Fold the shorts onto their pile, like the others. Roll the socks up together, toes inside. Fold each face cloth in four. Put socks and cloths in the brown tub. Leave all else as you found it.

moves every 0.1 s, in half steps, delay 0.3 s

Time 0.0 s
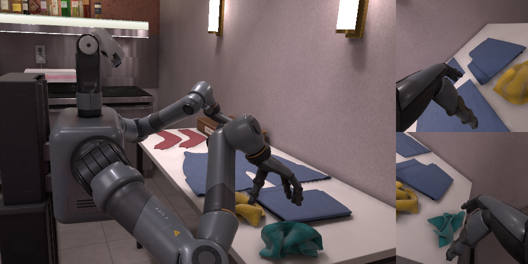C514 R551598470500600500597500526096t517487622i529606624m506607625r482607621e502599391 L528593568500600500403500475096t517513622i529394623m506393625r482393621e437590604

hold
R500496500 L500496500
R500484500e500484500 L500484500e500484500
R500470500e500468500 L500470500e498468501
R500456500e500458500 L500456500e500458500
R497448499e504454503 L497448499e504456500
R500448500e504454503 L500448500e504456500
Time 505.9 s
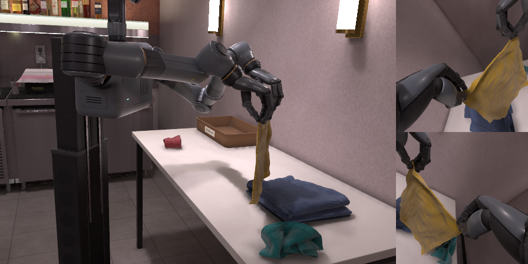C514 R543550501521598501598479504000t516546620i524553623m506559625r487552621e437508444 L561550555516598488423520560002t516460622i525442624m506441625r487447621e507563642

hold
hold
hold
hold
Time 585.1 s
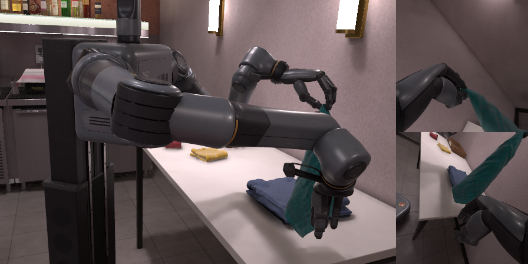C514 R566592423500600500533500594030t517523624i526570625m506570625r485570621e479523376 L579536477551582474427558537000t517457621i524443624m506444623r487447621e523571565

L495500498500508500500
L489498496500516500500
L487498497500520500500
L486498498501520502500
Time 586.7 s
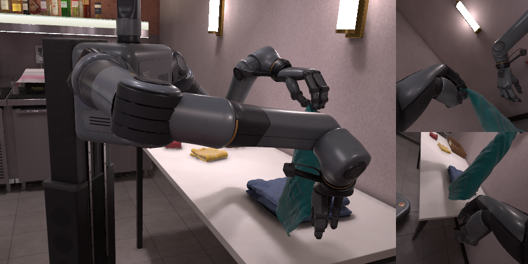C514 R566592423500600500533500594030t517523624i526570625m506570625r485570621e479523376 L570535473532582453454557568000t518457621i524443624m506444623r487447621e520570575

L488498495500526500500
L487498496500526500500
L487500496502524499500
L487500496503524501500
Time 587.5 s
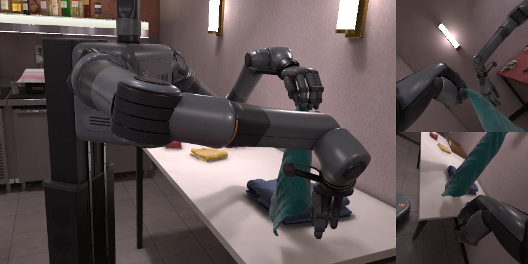C514 R566592423500600500533500594030t517523624i526570625m506570625r485570621e479523376 L564535471514583446480556581000t518457621i524442624m506444623r487447621e522564579

L487498496501526502500
L489500496500526500500
L489500496500524500500
L489500496501524502500
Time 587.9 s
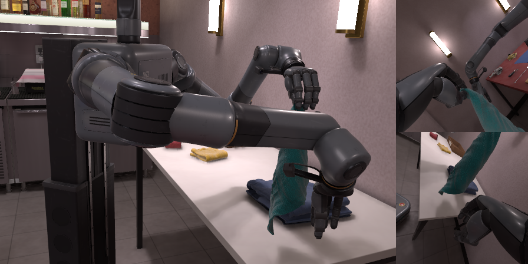C514 R566592423500600500533500594030t517523624i526570625m506570625r485570621e479523376 L561535470502583445498555583000t518457621i524442624m506445623r487447621e525563577

L490498494500526500500
L490498494500526500500
L491500496502524499500
L491500496503524501500
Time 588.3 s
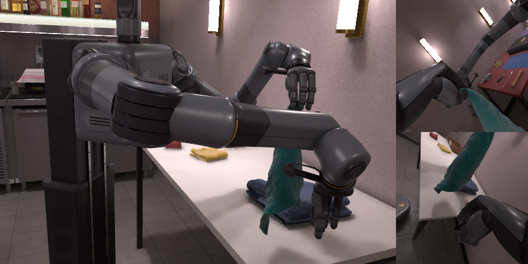C514 R566592423500600500533500594030t517523624i526570625m506570625r485570621e479523376 L558535469491583446513555582000t518457621i524442624m506445623r487447621e528562574

L491498496501520502500
L491500496500516500500
L491500496502514499500
L492500497502514499500
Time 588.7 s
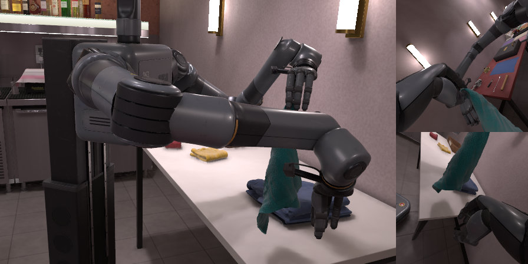C514 R566592423500600500533500594030t517523624i526570625m506570625r485570621e479523376 L556535468481584449528554579000t518457621i524442624m506445623r487447621e531560569

L492500497502516499500
L492500497502516499500
L494498496500514500500
L494498496500512500500
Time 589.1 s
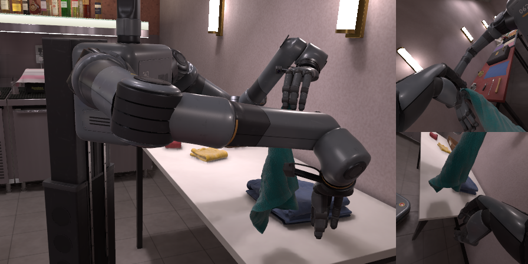C514 R566592423500600500533500594030t517523624i526570625m506570625r485570621e479523376 L554535467477584451536554576000t518457621i524442624m506445623r487447621e533559565

L495500498502508499500
hold
hold
hold
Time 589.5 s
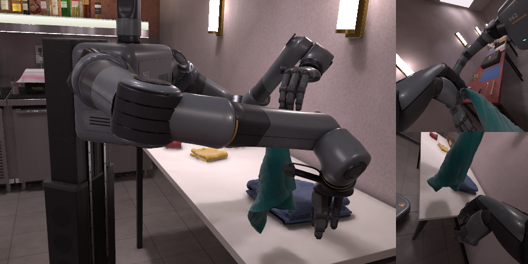C514 R566592423500600500533500594030t517523624i526570625m506570625r485570621e479523376 L553535467472585455544553572000t518457621i524442624m506445623r487447621e535558562

hold
hold
hold
hold
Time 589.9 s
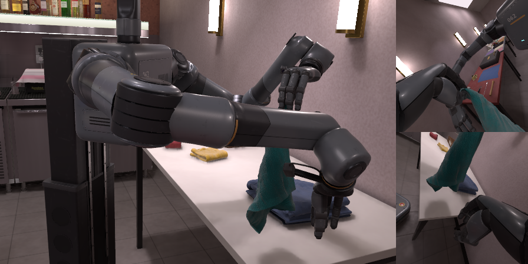C514 R566592423500600500533500594030t517523624i526570625m506570625r485570621e479523376 L552535467472585456546553572000t518457621i524442624m506445623r487447621e536557562

hold
hold
hold
hold
hold
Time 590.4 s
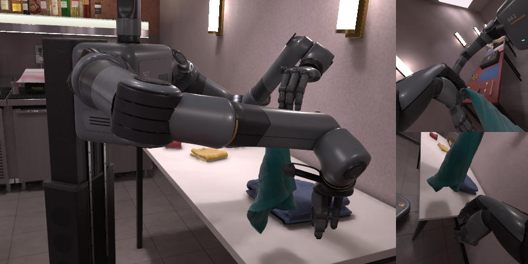C514 R566592423500600500533500594030t517523624i526570625m506570625r485570621e479523376 L552535467472585456546553572000t518457621i524442624m506445623r487447621e536557562

hold
hold
hold
hold
hold
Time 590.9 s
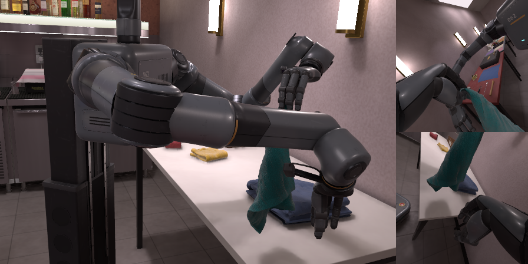C514 R566592423500600500533500594030t517523624i526570625m506570625r485570621e479523376 L553535467472585456546553572000t518457621i524442624m506445623r487447621e536557562

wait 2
R522482516502490508500
R544464534503480519500
R551458544503476523500 L503500501
R546460546504476521500t500501500r500499500
R536464545504476521500i500499500m500499500
R523468542504476521500
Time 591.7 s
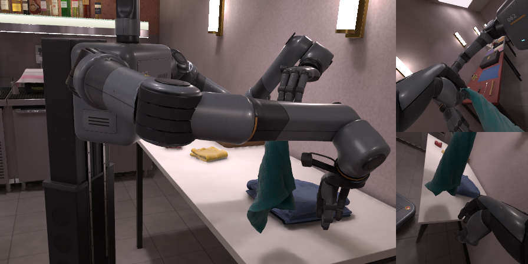C514 R571587428491600501524501597030t517523624i526570625m506570625r485570621e487524381 L552535466472585456546552572000t518457621i524442624m506445623r487447621e536557562

R511474539504478521500
R501480538501480520500
R495484538500482518500
R488488539499486516500
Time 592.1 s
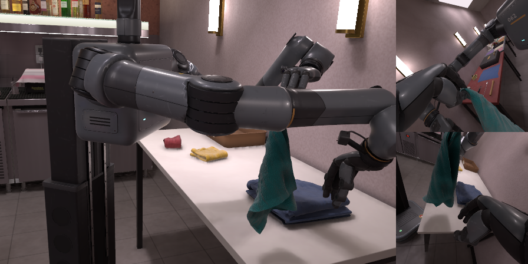C514 R578580438475597501506500600029t517524624i526569625m506569625r485569621e504524399 L553535467472585456546553572000t518457621i524442624m506445623r487447621e536557562

R484488544496488515500
R481490547496488515500
R480492550498488514500
R480494553499488516500
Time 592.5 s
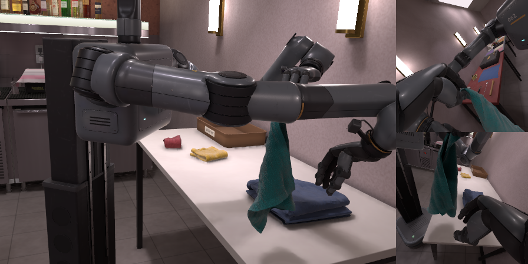C514 R576577445464593498494500600029t517524624i526569625m506569625r485569621e512523413 L553535467472585456546553572000t518457621i524442624m506445623r487447621e536557562

R480496557499486516500
R480498555498488514500e511496557
R486498534497492508500
hold
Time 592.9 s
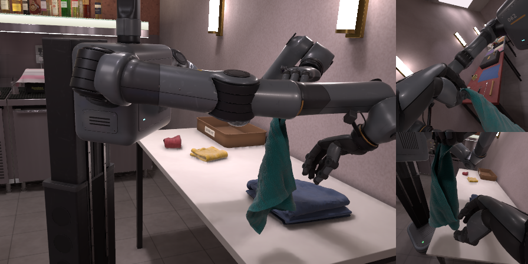C514 R571575457452587492484500599029t517524624i526569625m506569625r485569621e515523423 L553535467472585456546553572000t518457621i524442624m506445623r487447621e536557562

hold
R499500498
hold
hold
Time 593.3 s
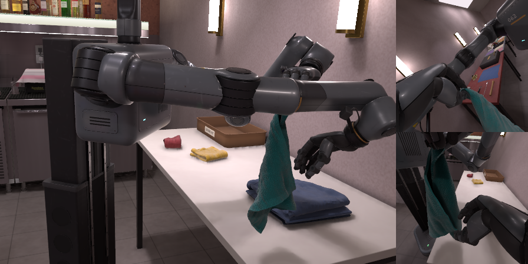C514 R568575463448585488479501598029t517524624i526569625m506569625r485569621e516523431 L553535467472585455546553572000t518457621i524442624m506445623r487447621e536557562

hold
hold
hold
hold
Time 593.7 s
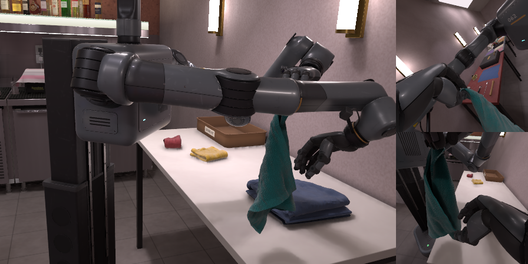C514 R568575463448585488479501598029t517524624i526569625m506569625r485569621e516523430 L553535467472585456546553572000t518457621i524442624m506445623r487447621e536557562

hold
hold
hold
hold
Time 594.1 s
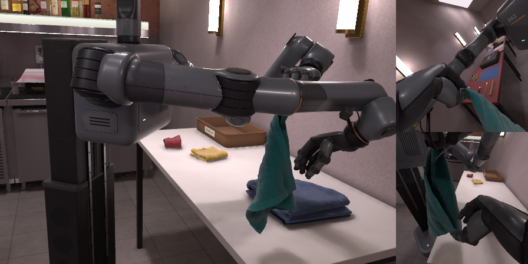C514 R568575463448585488479500598029t517524624i526569625m506569625r485569621e516523430 L553535467472585456546553572000t518457621i524442624m506445623r487447621e536557562

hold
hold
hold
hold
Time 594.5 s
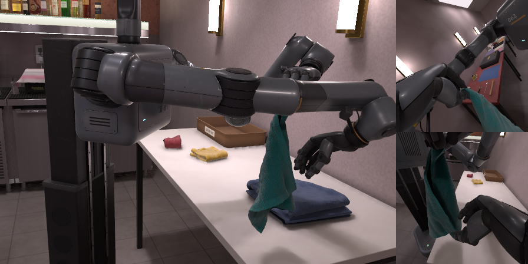C514 R568575463448585488479500598029t517524624i526569625m506569625r485569621e516523430 L553535467472585456546553572000t518457621i524442624m506445623r487447621e536557562

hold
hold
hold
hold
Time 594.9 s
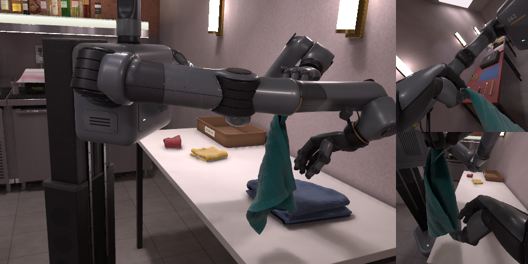C514 R568575463448585488479500598029t517524624i526569625m506569625r485569621e516523430 L553535467472585456546553572000t518457621i524442624m506445623r487447621e536557562

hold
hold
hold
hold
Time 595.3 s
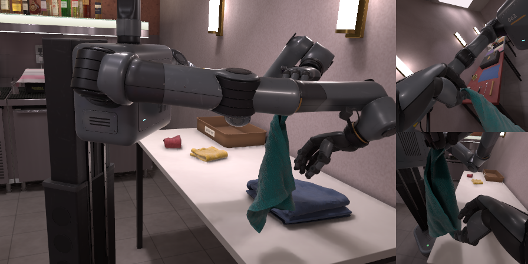C514 R568575463448585488479500598029t517524624i526569625m506569625r485569621e516523430 L553535467472585456546553572000t518457621i524442624m506445623r487447621e536557562

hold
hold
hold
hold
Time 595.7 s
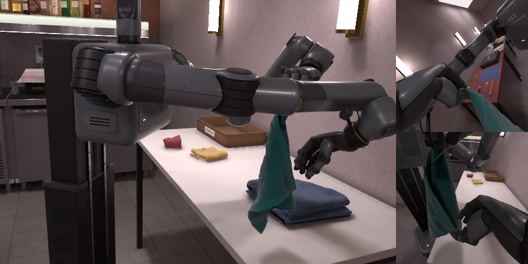C514 R568575463448585488479500598029t517524624i526569625m506569625r485569621e516523430 L553535467472585456546553572000t518457621i524442624m506445623r487447621e536557562

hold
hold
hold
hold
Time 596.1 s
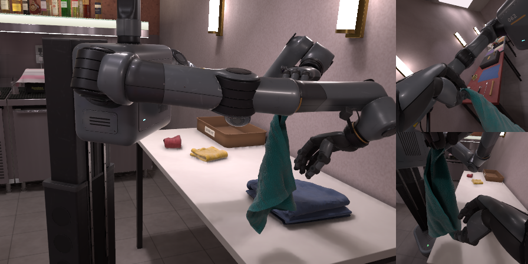C514 R568575463448585488479500598029t517524624i526569625m506569625r485569621e516523430 L553535467472585456546553572000t518457621i524442624m506445623r487447621e536557562

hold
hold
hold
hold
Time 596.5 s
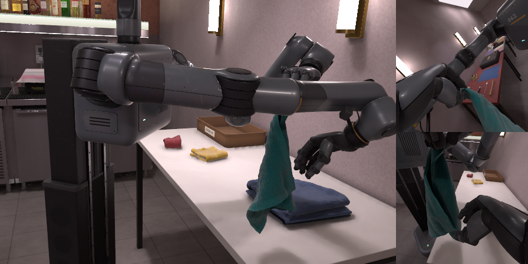C514 R568575463448585488479500598029t517524624i526569625m506569625r485569621e516523430 L553535467472585456546553572000t518457621i524442624m506445623r487447621e536557562

R492510497
R482520496
R481524494503500501500
R481522494
R484520495
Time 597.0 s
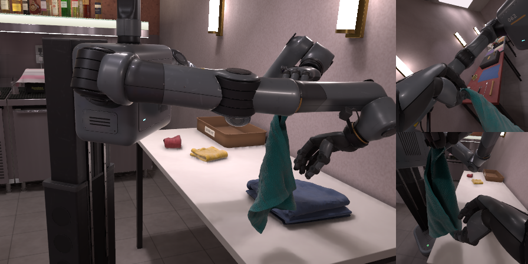C514 R568575463448585488479501598029t517524624i526569625m506569625r485569621e516524429 L553535467472585456546553572000t518457621i524442624m506445623r487447621e536557562

R484520495
R484520495
R485520492r500499500
R489514492r500500501
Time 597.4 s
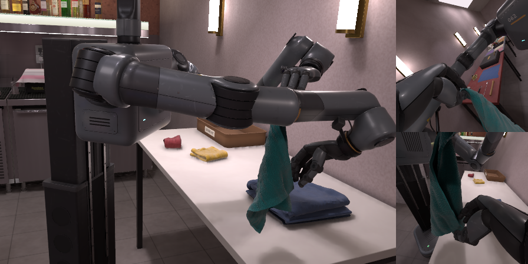C514 R564580462448585489479499598029t517524624i526569625m506569625r485569621e514527421 L553535467472585456546553572000t518457621i524442624m506445623r487447621e536557562

R494508496
R497504499
hold
Rr500500499
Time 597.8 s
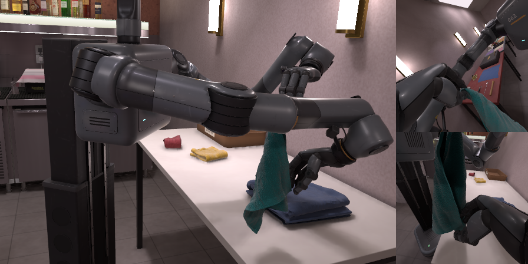C514 R561584460448585489479499598029t517524624i526569625m506569625r485569621e512529416 L553535467472585456546553572000t518457621i524442624m506445623r487447621e536557562

Rt500502500i500498500m500498500r500498499
Rt500506499i500497499r501494499
Rt500502500i500498500r500498500
Rt501506499i500497500m500498500r500495500
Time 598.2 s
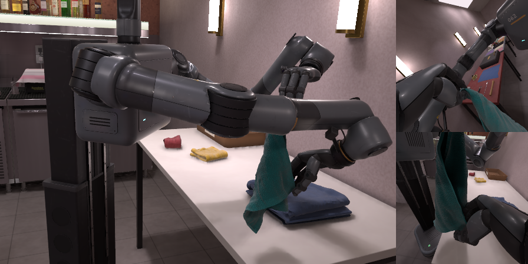C514 R561585460448585489479499598029t517524624i526569625m506569625r485569621e512529416 L553535467472585456546553572000t518457621i524442624m506445623r487447621e536557562

Rt501511497i500494499m500497499
Rt500499500i500501500m500499500r500499500
Rt500503499i500498499m500498499r500497500
Rt499495502i500501501m500499500r500500501
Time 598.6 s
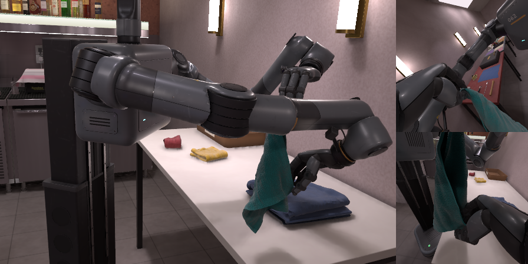C514 R561585460448585489479499598023t517528623i525567624m506567625r486565621e512529416 L553535467472585456546553572000t518457621i524442624m506445623r487447621e536557562

Rt500501500i500499500r500498500
Rt501509498i500495499m500497499r500498500
Rt500500501i500499501m500499501r500501500
Rt500503500i500498500m500499500r500498500
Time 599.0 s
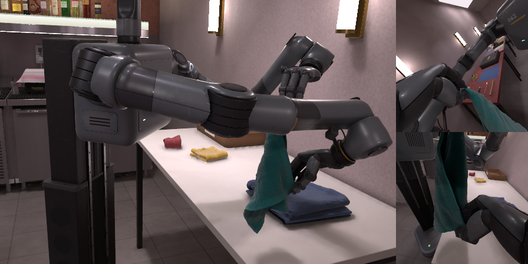C514 R561585460448585489479499598016t517532622i525564624m506565624r486562621e512529416 L553535467472585456546553572000t518457621i524442624m506445623r487447621e536557562

Rt500507498i500495499m500498500r500498500
Rt500498500i500499500m500499500r500498500
Rt500503500i500497500m500499500r500497500
R499498503t499495502i500502501r500499500
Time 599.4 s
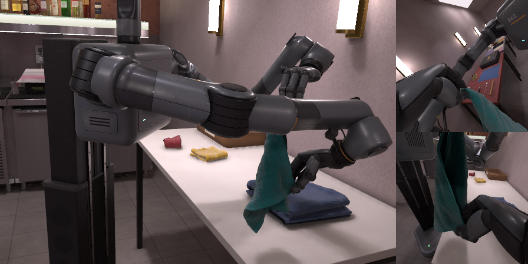C514 R561585460448585489479499598013t517534623i525563625m506563624r486562621e512529416 L553535467472585456546553572000t518457621i524442624m506445623r487447621e536557562

Rt500499500i500499500r500497500
Rt501509497i500494498m500496499r500497500
Rt500499500i500501500m500499500r500501500
Rt501506499i500497499m500499500r500499500
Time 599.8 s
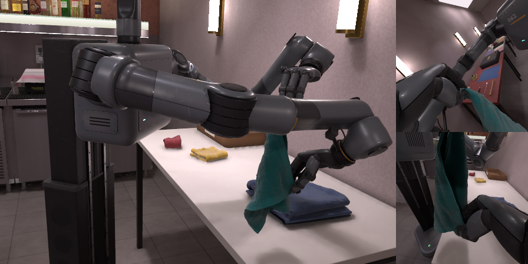C514 R561585460448585489479499598008t517536623i525559624m506562624r486559621e512529416 L553535467472585456546553572000t518457621i524442624m506445623r487447621e536557562

Rt501511496i500494498m500498499
Rt502518493i499490496m500496498
Rm500495498r500499500
Rt502515494i499490497r500499500
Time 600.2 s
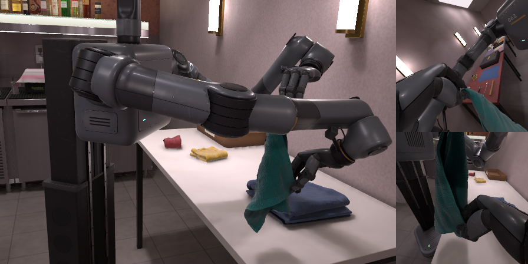C514 R561585461448585489479499598004t517538622i525558624m506560624r487557621e512529416 L553535467472585456546553572000t518457621i524442624m506445623r487447621e536557562

R498500501t502515494
Ri499489496
R499500503t502516494i499489496m500497499r500499500
Ri499488496m500496499r500498500
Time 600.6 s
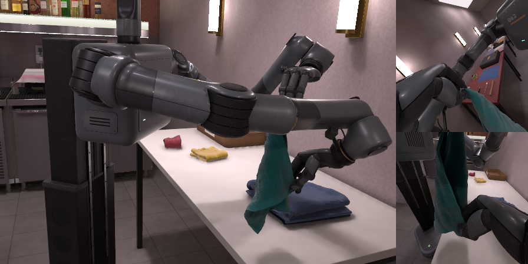C514 R561585461448585489479499598000t517542621i524558624m506557623r487556621e512529416 L553535467472585456546553572000t518457621i524442624m506445623r487447621e536557562

hold
Rt503516493
Ri499487495m500495498r500499500
hold
hold
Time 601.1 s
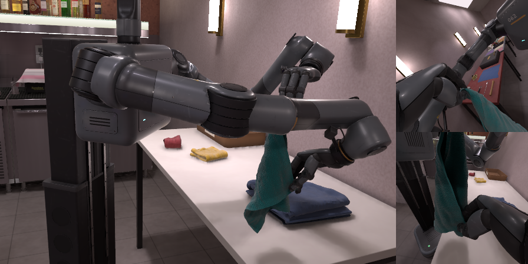C514 R561585461448585489479499598000t517543622i524558624m506558623r487554621e512529416 L553535467472585456546553572000t518457621i524442624m506445623r487447621e536557562

hold
Rt503517492
hold
R498500501
Rt503517493
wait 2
Rr500499500
hold
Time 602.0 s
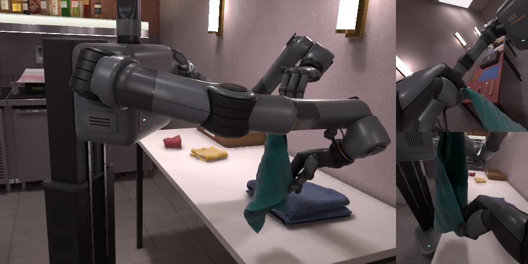C514 R560585461448585489479499598000t517543622i524558624m506557623r487553621e512529416 L553535467472585456546553572000t518457621i524442624m506445623r487447621e536557562

hold
R503494487499512498500 L504502504500492500500
R504490473498524496500e486486454 L510504511500484500500
R506488468498528496500 L510504511502480499500
R504488469498530496500 L508502512502478499500
R504488471498530496500 L510502511502478499500
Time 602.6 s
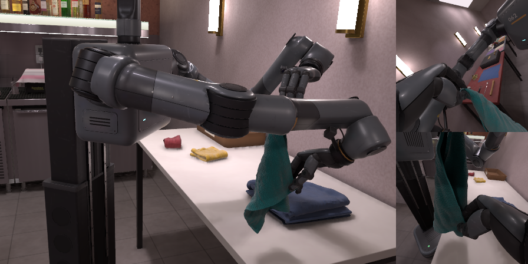C514 R561584460448585491482500598000t517543622i524558624m506557623r487552621e511529414 L553535467473585455544553573000t518457621i524442624m506445623r487447621e535558562

R504486471497528495500i499486495 L510504511502480499500
R504486473497528495500 L510504511502480499500
R505486475498528496500 L511506512502480499500
R504484476498528496500m500494498 L513504512502480499500
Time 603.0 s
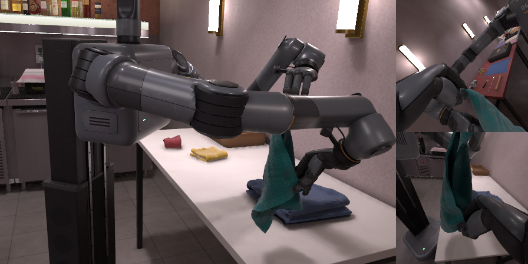C514 R562582454449586499501502600000t517543622i524558624m506557624r487552621e506526402 L555536469480586452533552579000t518457621i524442624m506445623r487447621e532559568

R502482477497528495500t503518492 L512504510503478501500
R502482477498526492500 L512504510501476502500
R502482477498526492500e463476463 L512506510500476500500
R501480479498526492500 L512504510502476499500
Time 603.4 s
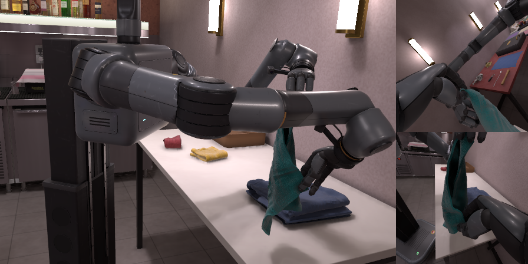C514 R563579448454588509525503597000t516543622i524557625m506557624r487552621e499524393 L559537472488586451520550584000t518457621i524442624m506445623r487447621e529560573

R501476479500526491500 L512504510502478499500
R501476479500528491500 L513506512502478499500
R501476479497528490500 L512506510502476499500
R500476482497526490500 L512504510502476499500
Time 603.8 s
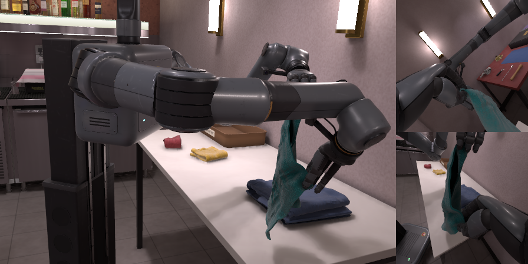C514 R564575444462591516544503590000t516543622i524557625m506557624r487552621e492519384 L562538474497587450504550587000t518457621i524443624m506445623r487447621e526561578

R500476482500526491500 L513504509502476499500
R499476485500526491500 L513504509501476502500
R501476484498526492500 L513506509501476502500
R502478486498526492500r500499500 L515504508502476499500
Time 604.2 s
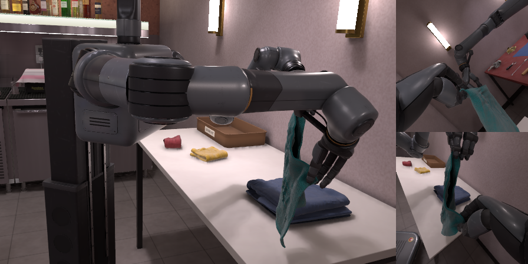C514 R565570440473594522562500579000t516543622i524557625m506557624r487552621e482515378 L565540476506587452489548587000t518457621i524443624m506445623r487447621e523561582

R501480488497528490500 L514504506502478499500
R501478488496528488500e463468489 L514504506502478499500
R501478488496526488500 L513504507502478499500
R500480491495524487500 L513504507500478500500
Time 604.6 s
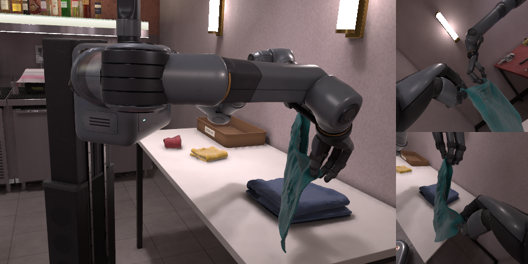C514 R565565436483595526576496565000t516543622i524557625m506557624r487552621e474511374 L568541478514588454473548584000t517457621i524443624m506445623r487447621e521562585

R500482491495524487500 L515504504500478500500
R502480490495524485500 L515506504501478502500
R503482492493524486500 L515504504500478500500
R502480495495524487500 L515504504500478500500
